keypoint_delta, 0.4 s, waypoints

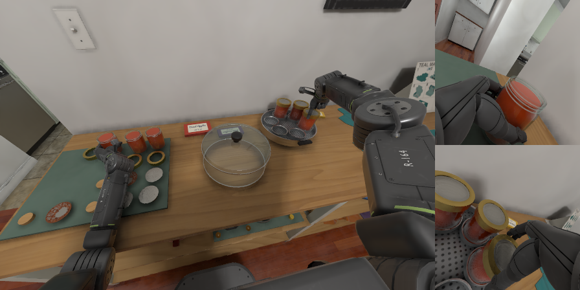R 458 392 614, 4 100 -2, 60 0 80, 81, tips 13 -10 103, 20 89 104, 5 90 106, -8 34 53, -19 34 48. L -483 463 463, -20 29 94, 98 0 21, 67, tips 12 0 105, 18 -82 106, 3 -78 105, -11 -78 103, -23 -80 90. Base. Head -11 45. Camera 1281, 0 71 71, 100 0 0

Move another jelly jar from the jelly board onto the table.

R500496500t500500500i500500500m500500500r500500502l501499503 L500493500482499497517499504t502465497i499515501m500513499r500505500l500501501 B500500500
